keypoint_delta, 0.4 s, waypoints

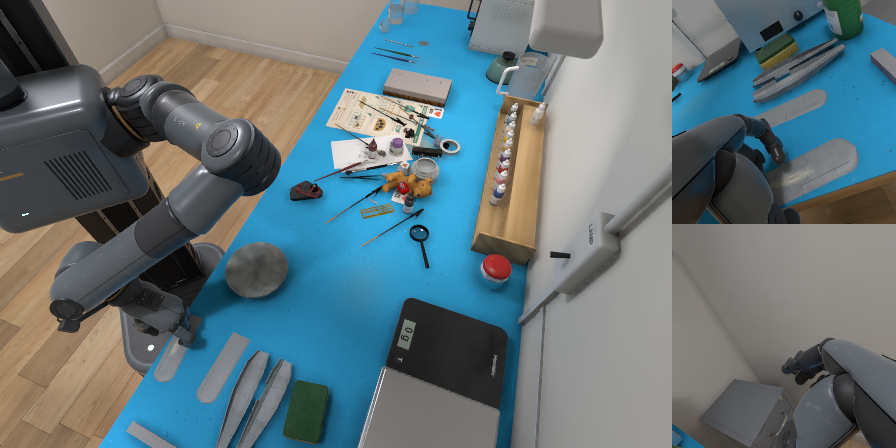R -548 495 46, 85 52 -9, -14 5 -99, 96, tips 17 -13 122, 29 106 123, 6 107 125, -18 107 121. L -337 756 265, -8 99 -9, -99 -6 15, 28, tips 17 -16 108, 27 -77 109, 6 -44 74, -13 -40 67. Camera 774, 0 81 59, 100 0 0

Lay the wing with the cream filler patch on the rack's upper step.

R500500500t500500500i500500500m500500500r500500500 L498509500505500499496499500t500500500i500500500m500499500r500499500
